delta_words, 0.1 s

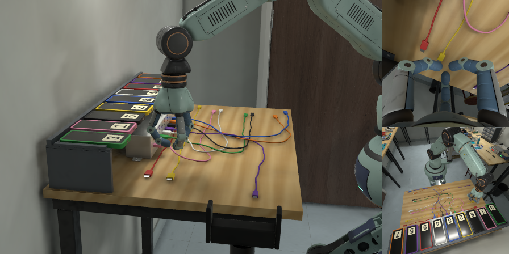R -37 400 1074, 0 100 -5, 99 -1 -17, 15, tips 0 -15 133, 14 8 133, -13 8 133. Base. Camera 474, 0 31 95, 100 -1 0

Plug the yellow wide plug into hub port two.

R down 25 away 7 ccw 1 close 1t500499500i500501500m500500500
